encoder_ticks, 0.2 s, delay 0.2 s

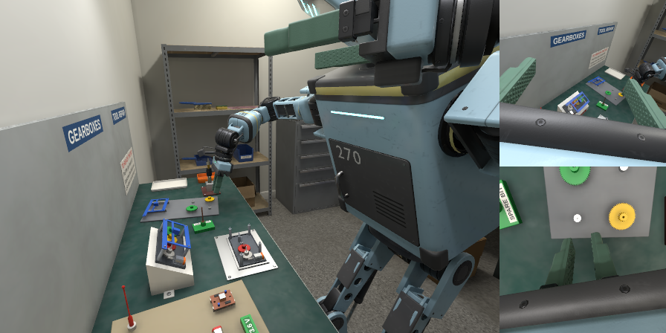R joints 87 86 -86 121 -112 62 39, 409 -430 85, 27 0 -96, 2 -100 0, 22. L joints 60 78 -7 136 -71 33 -3, 403 201 499, 56 -83 -7, -83 -55 -6, 110. Torso joints 456. Base. Camera 560 470 460, -30 -91 -30, -95 32 -2
3040,3023,1070,3421,771,2754,2496,22,2729,2938,1965,3599,1236,2421,2008,110,456,0,0,2048

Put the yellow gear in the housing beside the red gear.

3012,3056,1073,3351,764,2700,2542,22,2729,2938,1965,3599,1237,2421,2008,110,456,0,0,2048
